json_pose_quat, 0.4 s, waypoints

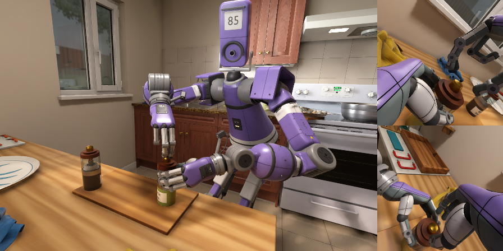R 583 133 181, 2 3 -100, 47 88 3, 40, tips 15 20 124, 24 77 125, 6 72 125, -10 40 66. L 583 139 112, 37 -86 -34, -92 -40 -1, 51, tips 16 -12 124, 22 -77 125, 5 -79 126, -12 -77 122. Base. Camera 871 561 368, -64 -74 -21, -76 65 3
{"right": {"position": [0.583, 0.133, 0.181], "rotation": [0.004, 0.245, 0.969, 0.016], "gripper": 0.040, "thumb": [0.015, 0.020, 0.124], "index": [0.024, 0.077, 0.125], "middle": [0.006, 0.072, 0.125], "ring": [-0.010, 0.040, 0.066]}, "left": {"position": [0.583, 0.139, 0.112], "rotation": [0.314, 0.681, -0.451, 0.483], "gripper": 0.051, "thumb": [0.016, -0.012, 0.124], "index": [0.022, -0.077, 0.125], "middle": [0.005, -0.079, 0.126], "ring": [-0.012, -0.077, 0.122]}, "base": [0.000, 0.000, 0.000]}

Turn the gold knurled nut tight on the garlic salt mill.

{"right": {"position": [0.584, 0.133, 0.176], "rotation": [0.007, 0.245, 0.969, 0.014], "gripper": 0.027, "thumb": [0.015, 0.026, 0.124], "index": [0.024, 0.068, 0.125], "middle": [0.006, 0.068, 0.125]}, "left": {"position": [0.583, 0.138, 0.105], "rotation": [0.311, 0.686, -0.449, 0.480], "gripper": 0.036, "thumb": [0.016, -0.057, 0.110], "index": [0.020, -0.053, 0.119], "middle": [0.005, -0.066, 0.123], "ring": [-0.012, -0.072, 0.121]}}
